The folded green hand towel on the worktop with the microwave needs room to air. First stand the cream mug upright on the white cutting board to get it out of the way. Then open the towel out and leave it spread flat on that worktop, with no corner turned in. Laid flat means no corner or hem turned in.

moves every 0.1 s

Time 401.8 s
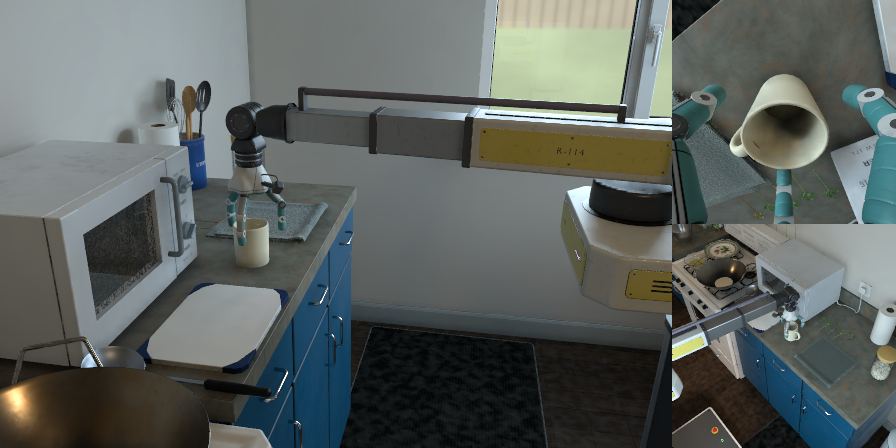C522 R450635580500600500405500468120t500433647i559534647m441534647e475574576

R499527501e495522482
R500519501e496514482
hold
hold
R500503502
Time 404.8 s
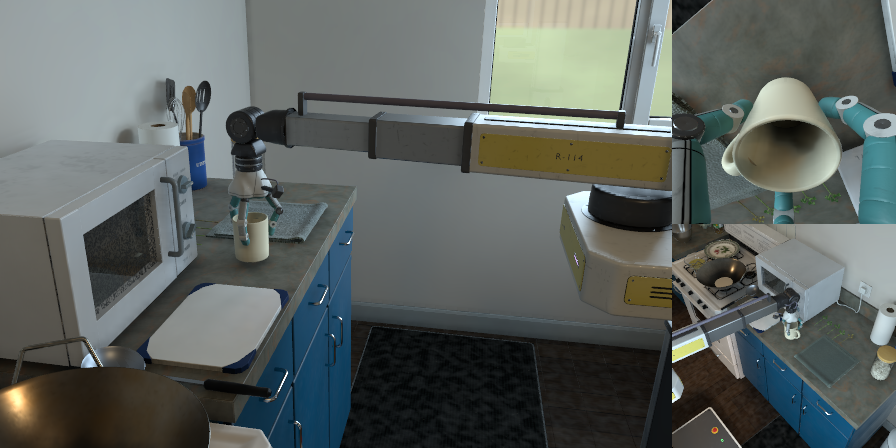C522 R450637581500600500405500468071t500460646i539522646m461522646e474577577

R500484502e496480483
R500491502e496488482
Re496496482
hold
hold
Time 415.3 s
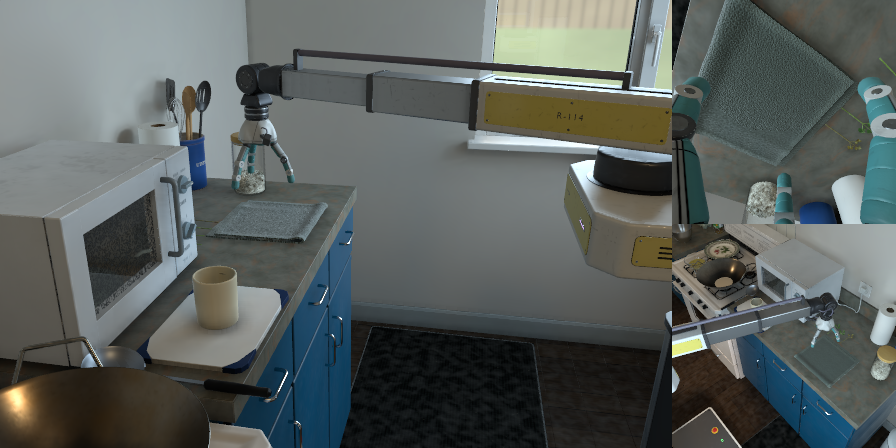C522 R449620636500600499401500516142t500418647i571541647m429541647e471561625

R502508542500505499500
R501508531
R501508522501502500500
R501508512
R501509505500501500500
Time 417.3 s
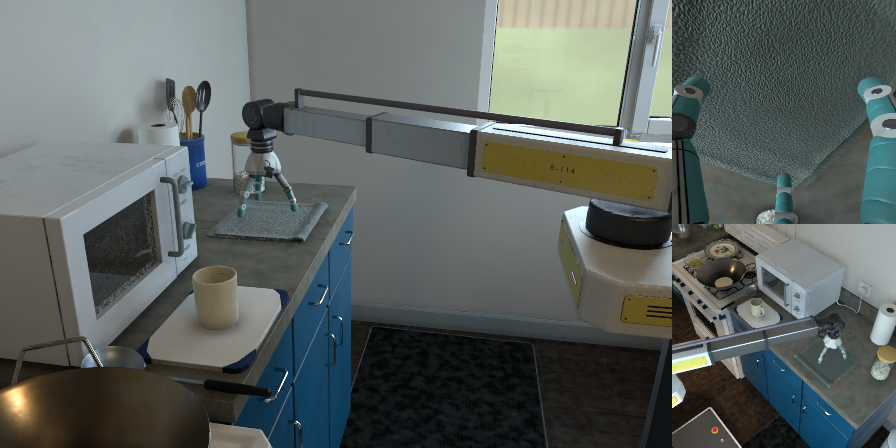C522 R450646648500600500402500520142t500418647i571541647m429541647e470585638

R500521501e497512482
hold
hold
hold
hold
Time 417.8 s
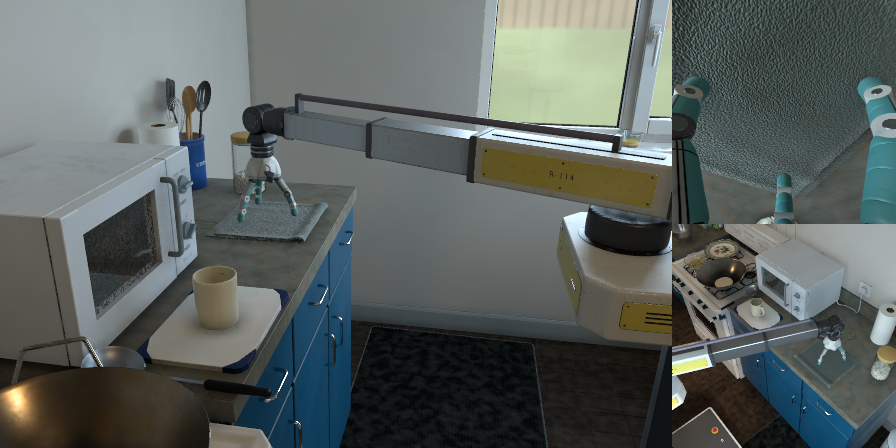C522 R450647648500600500402500520142t500418647i571541647m429541647e470588637

hold
hold
R500510501
R500511501
R499512501
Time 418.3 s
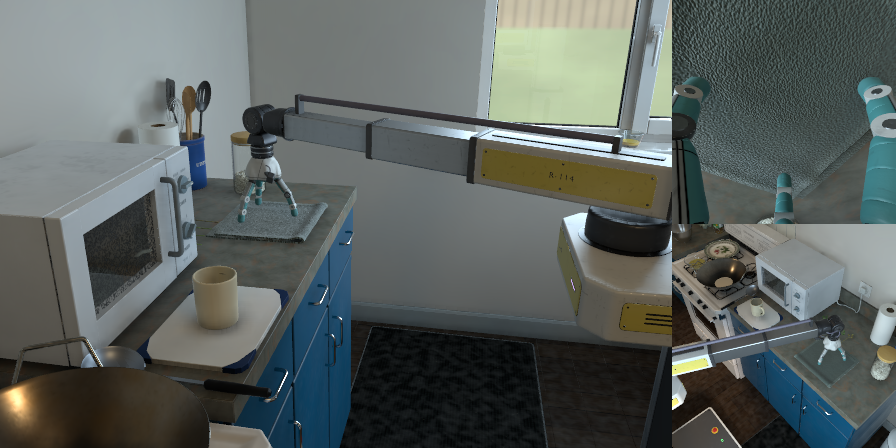C522 R450648648500600500402500520142t500418647i571541647m429541647e470589637

R499512501
R500513501
R500513502
R500513502
R500514501
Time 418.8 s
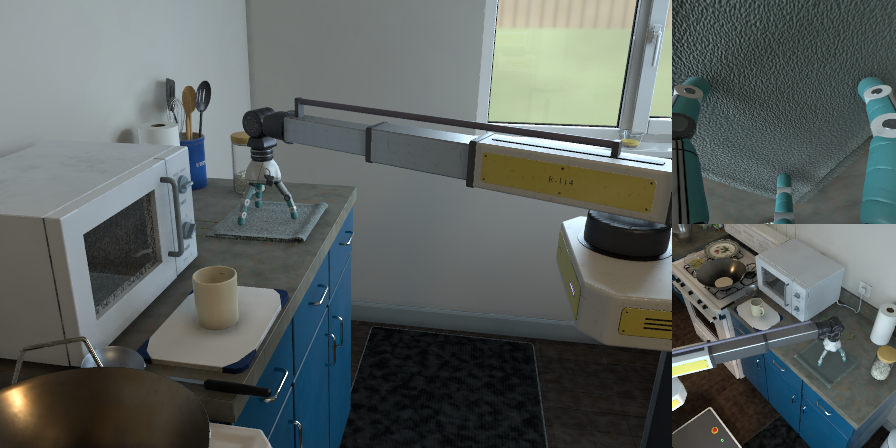C522 R450650648500600500402500520142t500418647i571541647m429541647e470591638

R500514501
R500514501
R500514501
R500514501m500499500
R500510502i500499500
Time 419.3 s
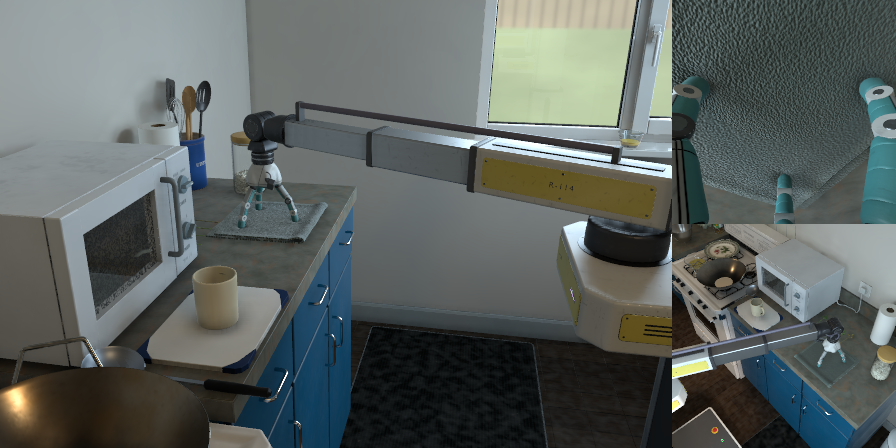C522 R450652648500600500402500520142t500418646i571543646m428542646e470593638

R499509502i500498500
hold
Ri500498501m501498501
hold
Ri499498501
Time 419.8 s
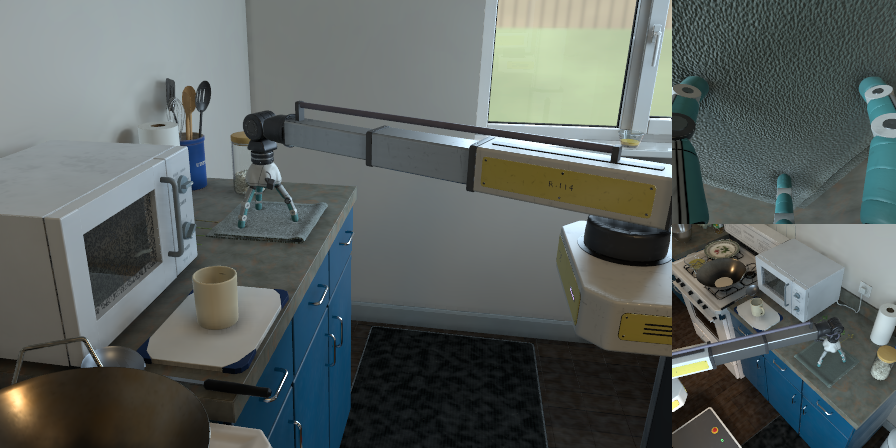C522 R450652648500600500402500520142t500417646i571542647m429542646e470593638

R503509504500497500500t500502501
R509509508500493500500i499497500m501497501
R515510513500488500500
R520510516500484500500
R521510517500481500500i499498501
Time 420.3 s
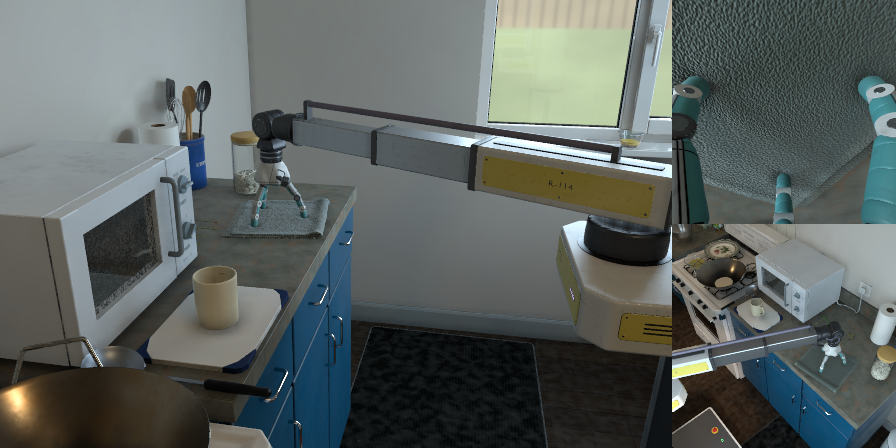C522 R455652652500600500400500505142t500418646i572541646m429541647e475593641

R519510517500480500500
R515510515500480500500
R512510513500481500500t500502501
R509510512500481500500i498498501
R508510511500481500500
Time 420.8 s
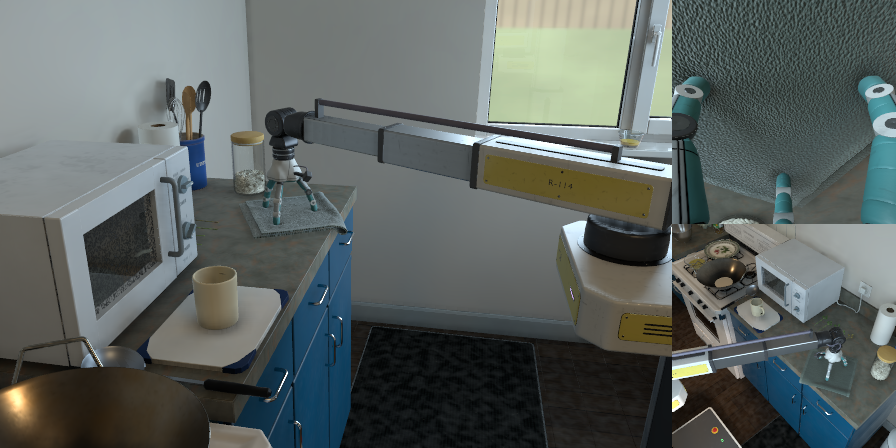C522 R463652659500600500405500467142t500418647i571541646m429540647e482593646

R507510510500481500500i498499501
R506510510500480500500
R506510510500480500500m502500500
R506510511500480500500
R506510511500481500500
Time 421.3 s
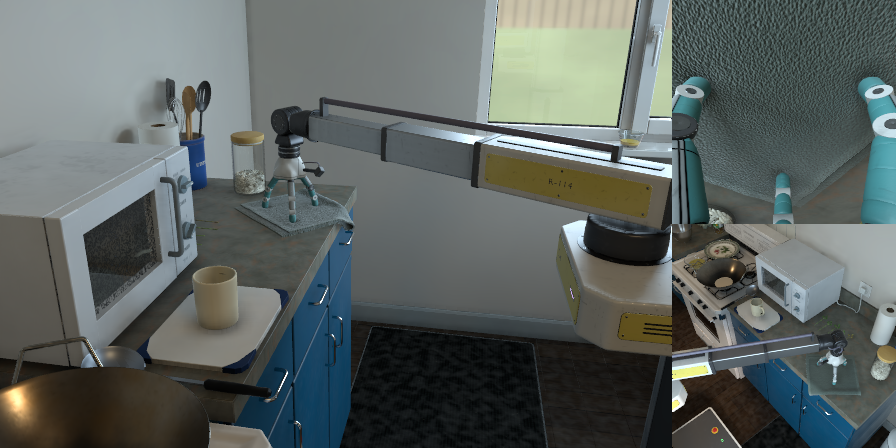C522 R467652663500600500422500437142t500419647i571541646m429540646e485593650

R506511511500481500500m502501500
R505511511500480500500m501501501
R505510511500480500500i499498501
R504510512500480500500
R505511512500480500500t500500499m502500501
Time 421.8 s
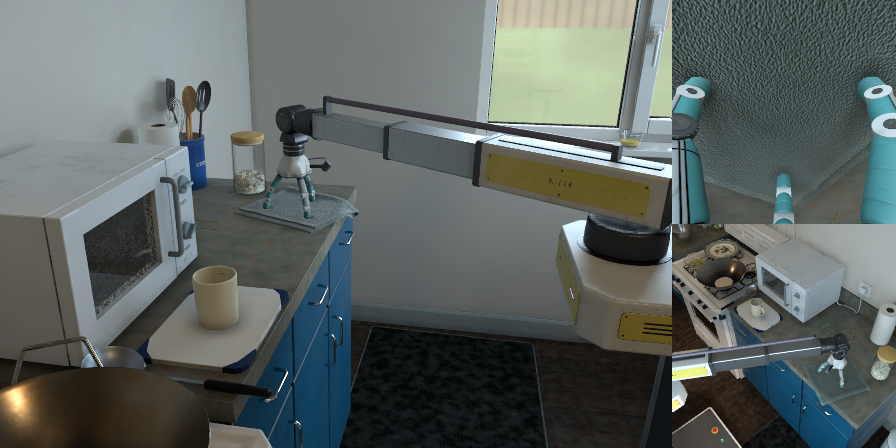C522 R469652668500600500445500417142t500419647i571541647m429541647e487593654

R505511512500481500500t500499500i499498501
R505511512500481500500
R505511517500481500500
R506511524500483500500
R507511531500487500500
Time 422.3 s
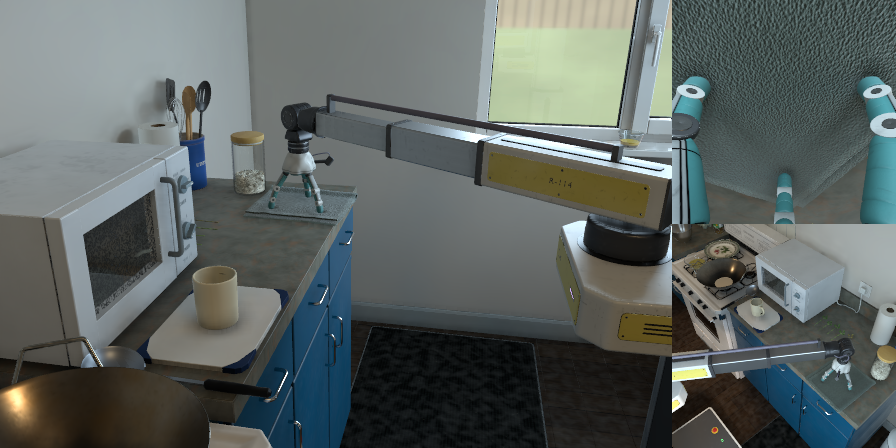C522 R473651676500600500477500403142t500418647i571541647m429542647e490593661

R507511536500493500500
R506511533t500500499
R505511526m501499500
R503512516503500500500
R501511507507500499500i499499500m501499500
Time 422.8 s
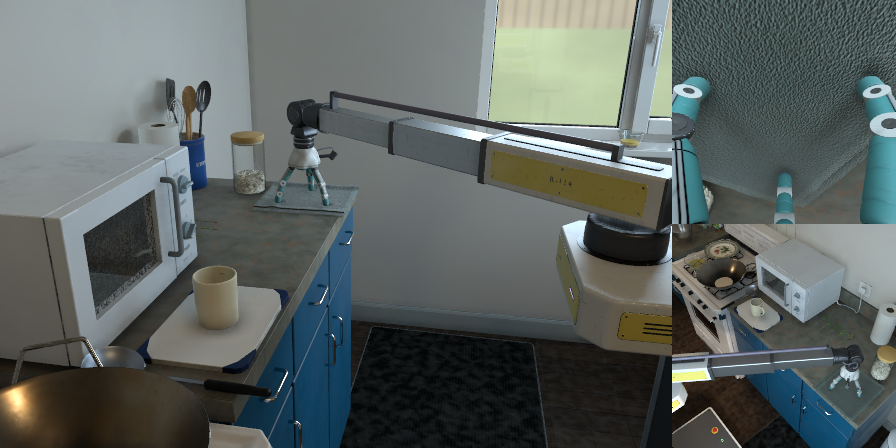C522 R475651689500600503481503402142t500418646i571541647m430542647e492593673

R499510500512500497500
R499508498517500496500
R499505497520500496500i499499501m501498501
R499502497521500496500m501498501
R498499493520500496500
